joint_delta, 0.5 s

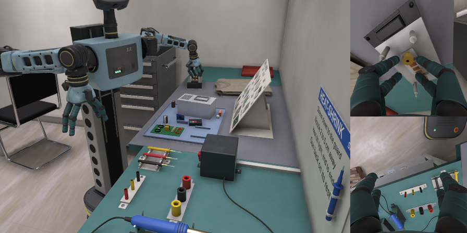R joints 13 101 -2 111 -76 97 111, 378 -424 220, 0 0 -100, 0 100 0, 112, tips 19 -66 131, 19 66 131, -19 66 131, -19 -66 131. L joints 84 140 -100 103 81 -67 -36, 95 685 69, 1 22 -97, -100 3 -1, 30, tips 19 22 131, 19 -24 131, -19 -21 131, -19 21 131. Torso joints 655. Base. Camera 1098 -873 602, -55 72 -42, 80 60 -2

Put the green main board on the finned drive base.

R497500502500500500500500 L471466627578532395544510t500505500i500497500m500494500r500506500 B500500500
